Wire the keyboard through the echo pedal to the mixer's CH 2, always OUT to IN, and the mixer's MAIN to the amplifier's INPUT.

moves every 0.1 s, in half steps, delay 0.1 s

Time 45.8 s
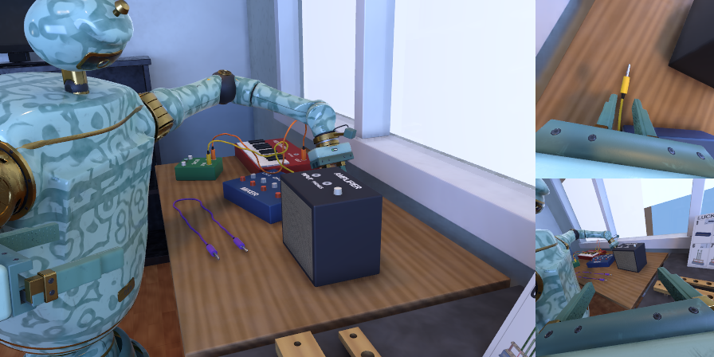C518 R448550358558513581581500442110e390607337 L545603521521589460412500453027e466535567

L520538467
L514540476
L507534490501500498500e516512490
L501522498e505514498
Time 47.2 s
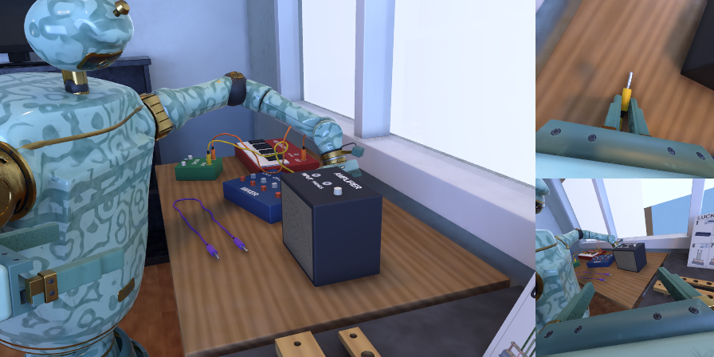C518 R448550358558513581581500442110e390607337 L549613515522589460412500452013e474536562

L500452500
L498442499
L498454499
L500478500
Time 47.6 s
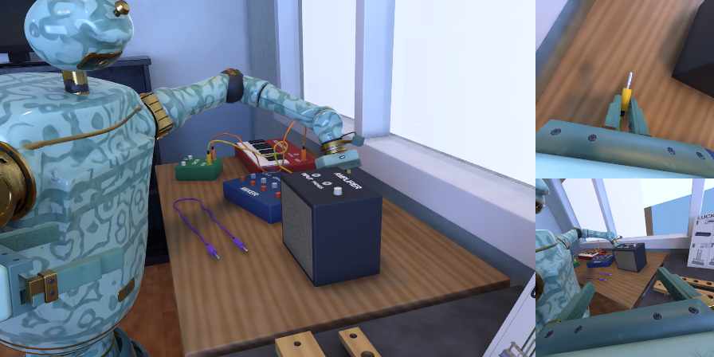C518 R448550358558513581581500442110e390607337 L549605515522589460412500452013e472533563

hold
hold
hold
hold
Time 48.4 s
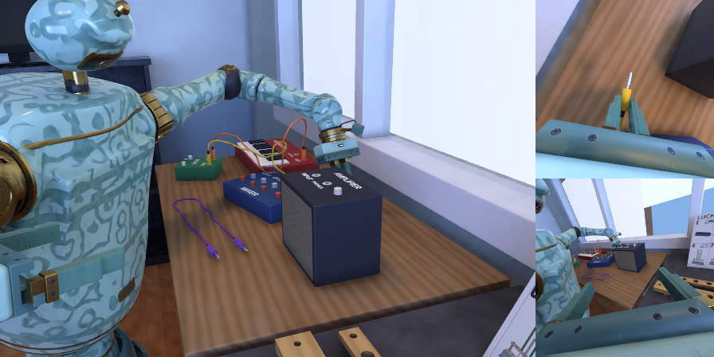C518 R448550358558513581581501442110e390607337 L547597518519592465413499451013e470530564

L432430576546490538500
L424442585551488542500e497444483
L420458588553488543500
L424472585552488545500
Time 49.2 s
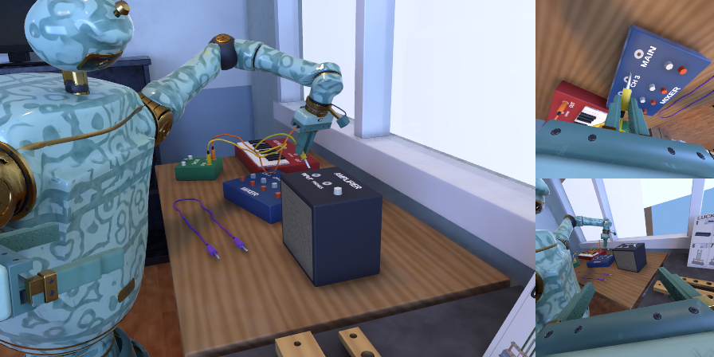C518 R448550358558513581581500442110e390607337 L520580547470592524424493435013e470509555

L453510553553488543500
L460514543551488542500
L470512530542492533500e558526448
L482508518529494523500
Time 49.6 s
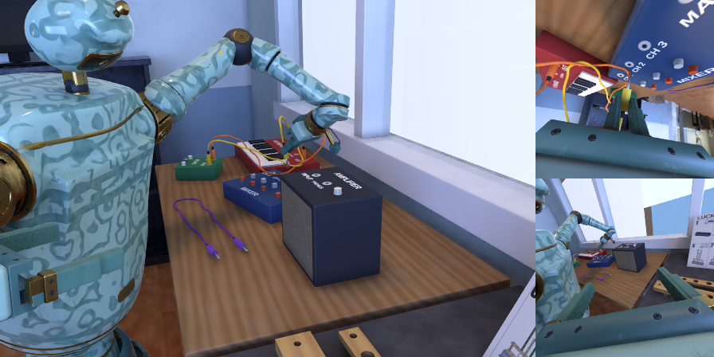C518 R448550358558513581581500442110e390607337 L508582560440561552433497426013e483508542

L489504508515498511500
hold
hold
hold
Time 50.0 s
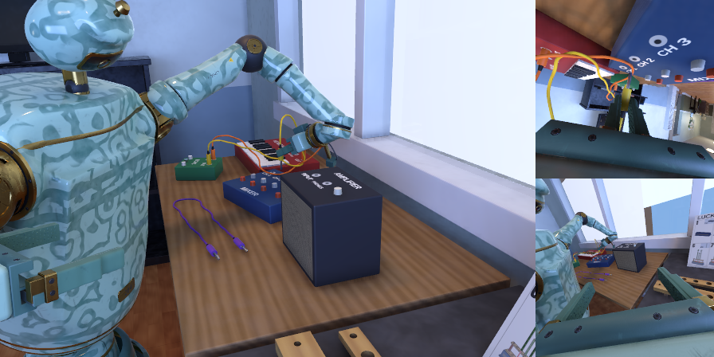C518 R448550358558513581581501442110e390607337 L506584562433546558435500424013e488511537

L501512498
L503524495501500498500
L503526495
L501518498
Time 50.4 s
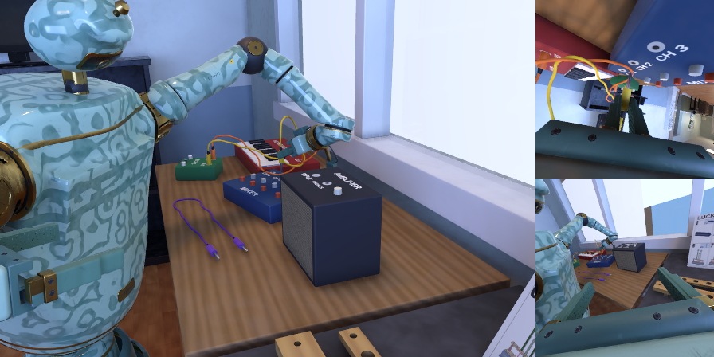C518 R448550358558513581581501442110e390607337 L506586562433546558434500424013e489513537

L498512499
L500510500
L500512500
L500512500
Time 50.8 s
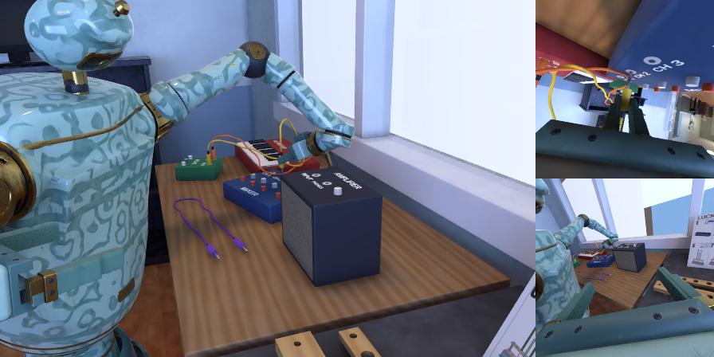C518 R448550358558513581581500442110e390607337 L507590561433547558434500424013e490515537

L497510501
hold
hold
hold
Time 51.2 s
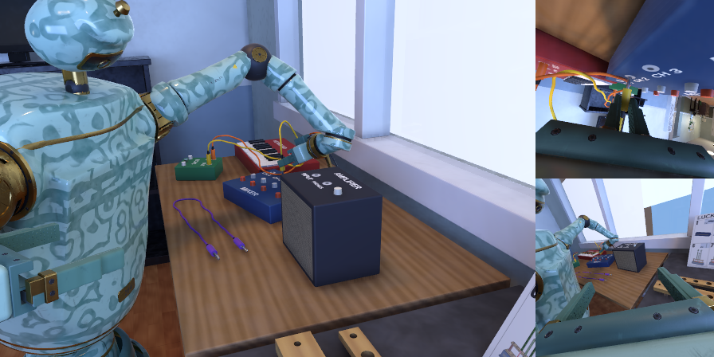C518 R448550358558513581581501442110e390607337 L507591561434547558434501425013e490517537

L497508501
L497518501
L497524501
L498528504
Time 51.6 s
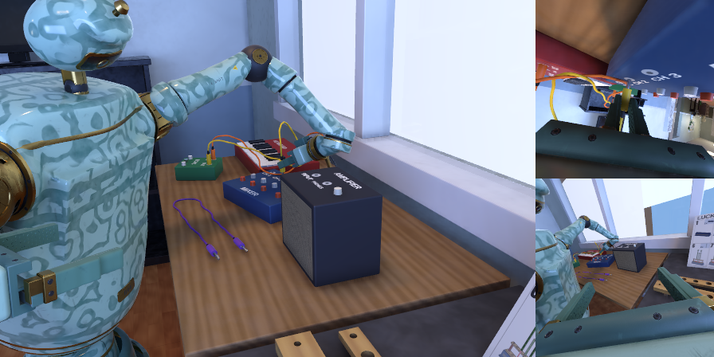C518 R448550358558513581581500442110e390607337 L507593561434546558434501425014e491518537

L496530503
L496534503
L496526503
hold
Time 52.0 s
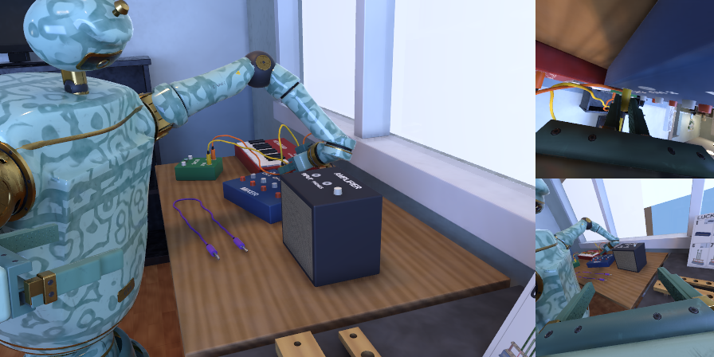C518 R448550358558513581581501442110e390607337 L507597561433545559434501425014e493521536

hold
hold
L496506503496498498500
L497498501497498501500
hold
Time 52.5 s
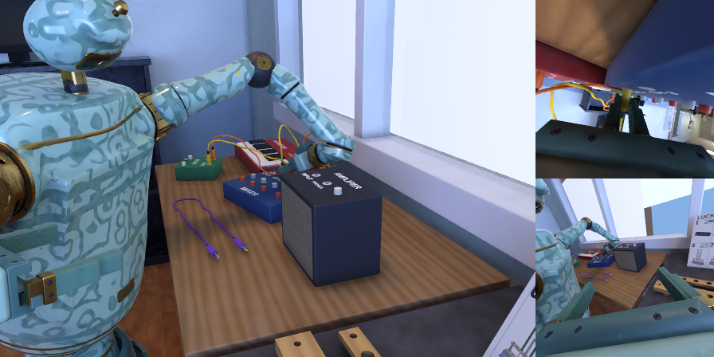C518 R448550358558513581581501442110e390607337 L507597561433545559435501424013e493522536

L498496499
hold
hold
L498498499
L498500499500500500516
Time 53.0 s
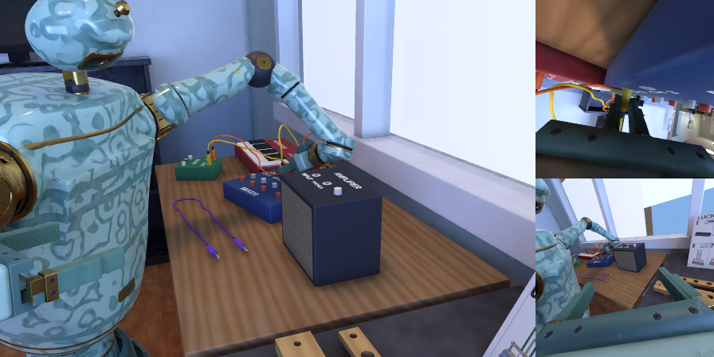C518 R448550358558513581581500442110e390607337 L507597561433546558435500424013e493521536

hold
hold
hold
L501498498
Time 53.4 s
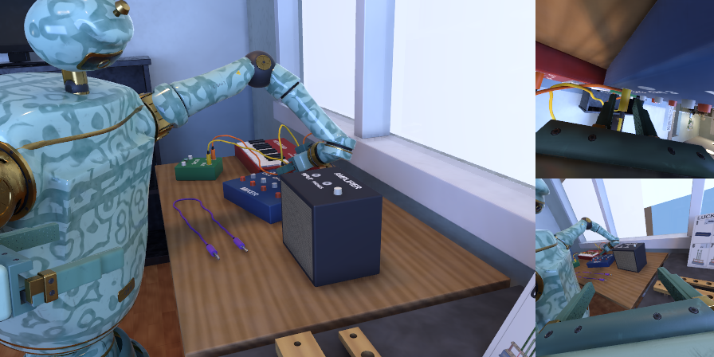C518 R448550358558513581581500442110e390607337 L507597561433546558435500424029e493521536

L511490492
L521482484e508498484
L534468472e510498480
L531458464e506488478
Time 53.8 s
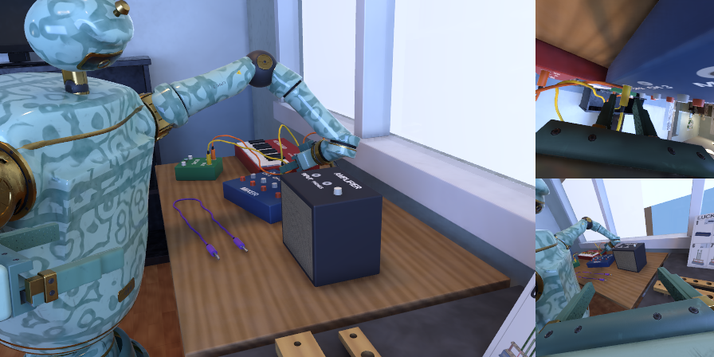C518 R448550358558513581581501442110e390607337 L510595558432546558435500424029e494521534

L489452457491504496500e477456511
L440450454479510492500
L423456439465516485500
L435468422451520481500
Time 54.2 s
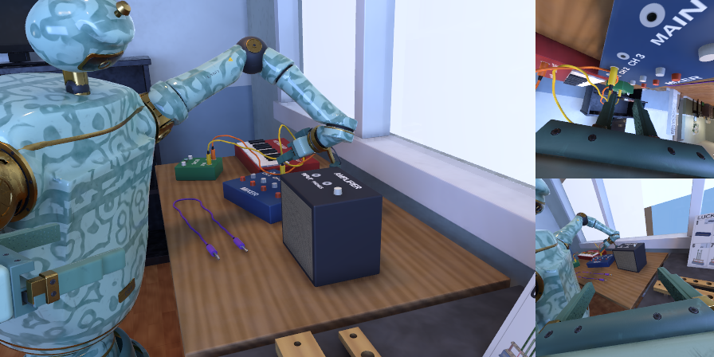C518 R448550358558513581581500442110e390607337 L505585549438554557431496428029e488512537

L456482412444522478500e418492583
L472492411442524477500e432520576
L485498411442524477500e447536565
L491502412443524480500e459544553
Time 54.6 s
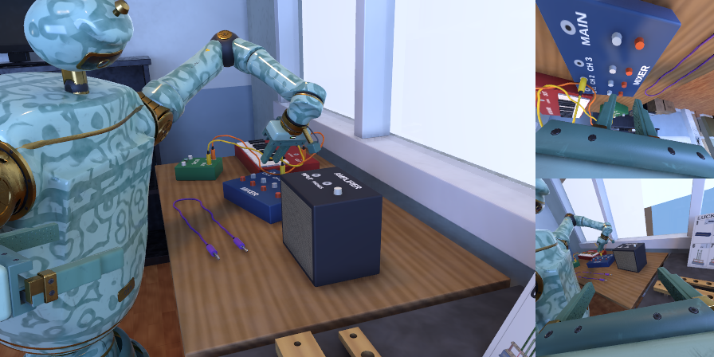C518 R448550358558513581581500442110e390607337 L497581532457581540418483446029e472508554

L497504428453518482500e471546542
L502504450466512488500
L501502474481506493500
hold
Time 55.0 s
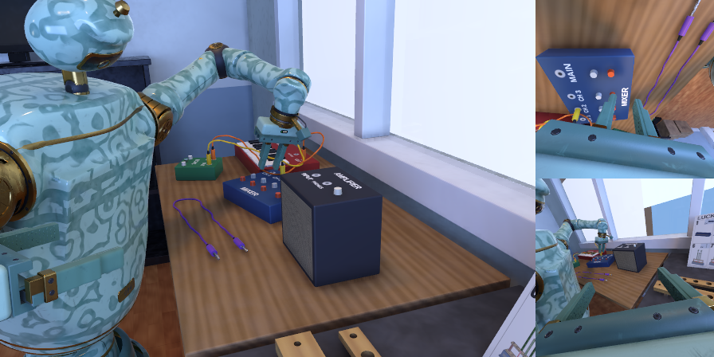C518 R448550358558513581581500442110e390607337 L496581519470593520410480461029e466516562

hold
hold
B500497502
B498491509
B496483519
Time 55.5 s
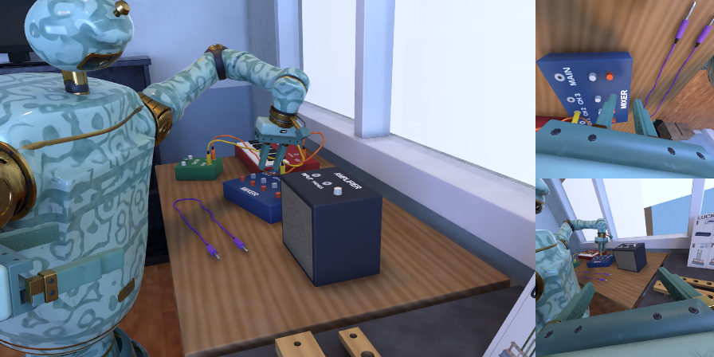C518 R448550358558513581581500442110e390607337 L496582518471594517410479462029e465517563

B495474530
B494465540
B492458548
B491452553
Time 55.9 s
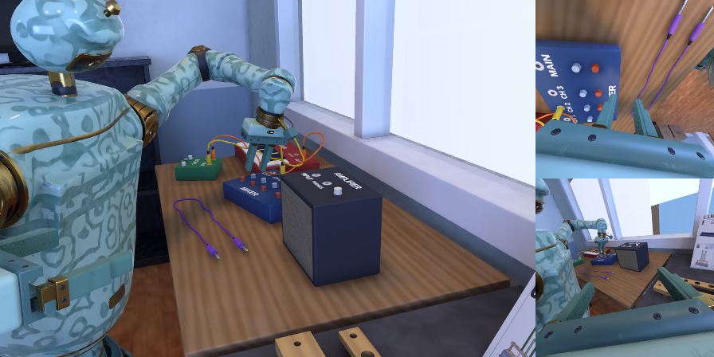C518 R451550354551513585586500449110e395607328 L486582517470594515413479455029e451517559

B491447559
B491445562
B490444563
B490445561
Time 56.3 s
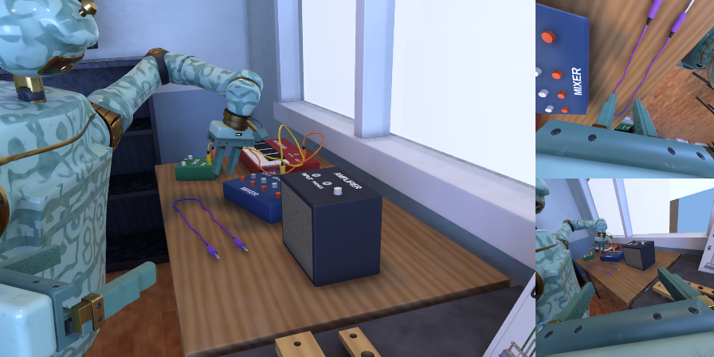C518 R457550346536513592593500464110e406607311 L465582513468594510422479441029e423517548

B491447559
B492451554
B492458547
B493465540
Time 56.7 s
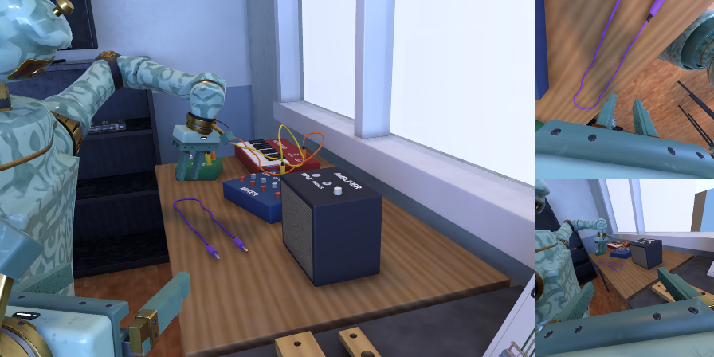C518 R465550338520513597598501480110e421607296 L444581505467594504433480429029e398517533

B494473530
B496483519
B498492509
hold
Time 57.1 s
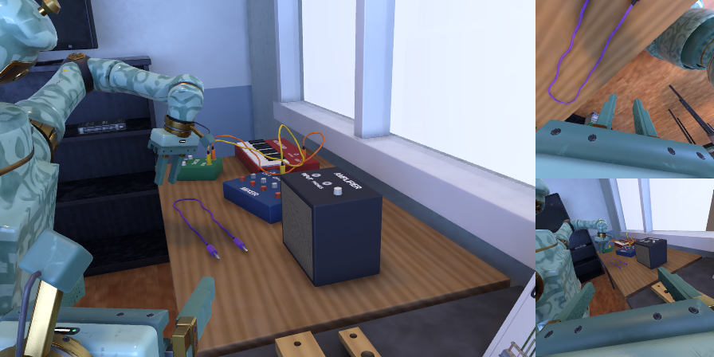C518 R470550335511513599599501489110e429607289 L434581499467594501440480423029e385517523

hold
hold
L512502484492506489500
L526506468483512476500
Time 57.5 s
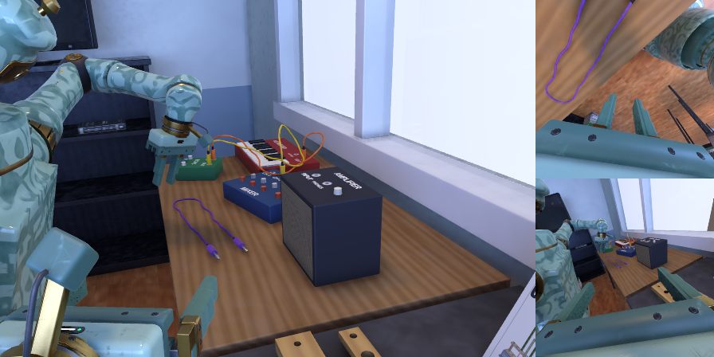C518 R470550336510513599599501489110e430607289 L433582499467594501440479423029e384517522

L542510454473518465500
L555514446467522458500
L566522445463524453500
L573528449463524453500
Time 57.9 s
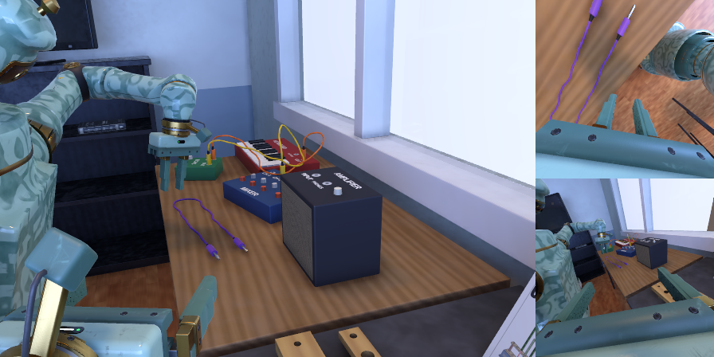C518 R470550335511513599599500489110e430607289 L441584490487598487427482434029e381524524

L583536460463522453500
L592544471464520454500
L594554494472516462500
L590558512480512473500e555514502
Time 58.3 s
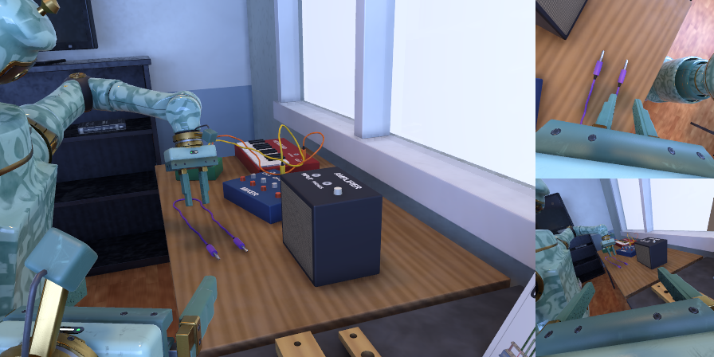C518 R470550335511513599599500489110e430607289 L458591482513592462413493451029e383529526

L569550522488506483500
L545536522494502490500
L521518512
L506506505
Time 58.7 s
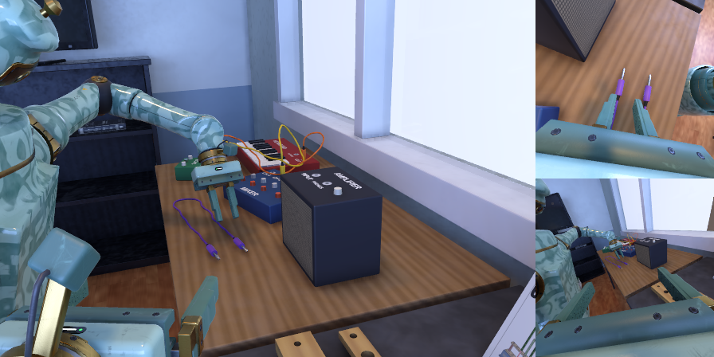C518 R470550336511513599599501489110e430607289 L473601485522585452410499457029e393531525

hold
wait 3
L498498499
hold
hold
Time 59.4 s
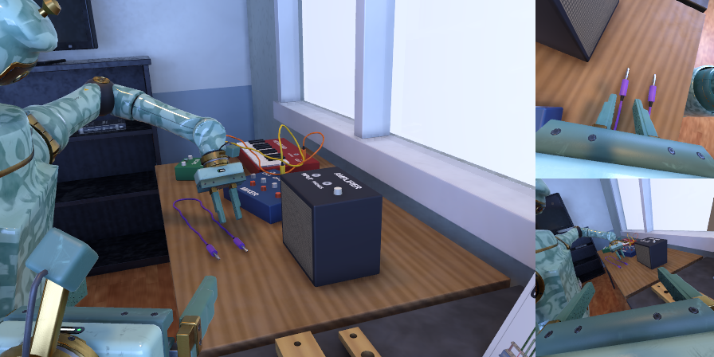C518 R470550336511513599599501489110e430607289 L474602485523584452410500457029e394532525

hold
L506508487
L512518475
L517532468502500501500
L516542470
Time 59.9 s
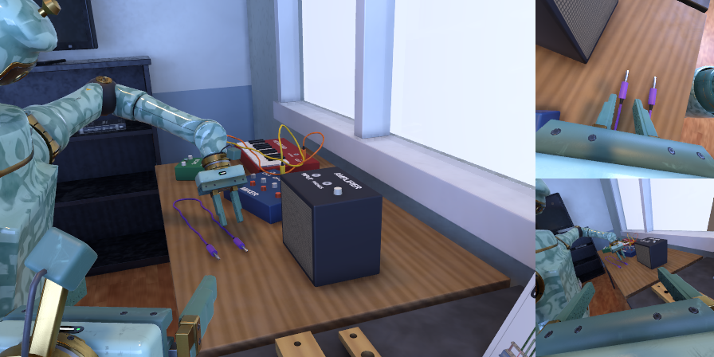C518 R470550336511513599599500489110e430607289 L475604483523585452410500457029e396532525

L511542481
L503532495e518500495
L500518500
L498508499
